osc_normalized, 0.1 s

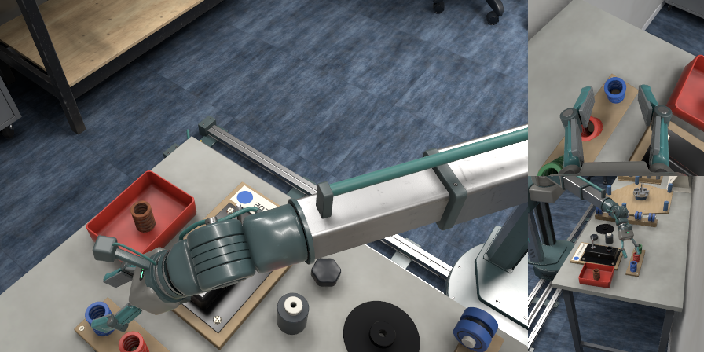R 793 -584 100, 43 -62 -66, -82 -58 1, 57. Camera 902 -216 782, -49 -38 -78, -61 79 0

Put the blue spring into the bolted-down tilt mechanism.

[0.021, -0.024, -0.051, 0.000, 0.000, 0.000, -0.08]
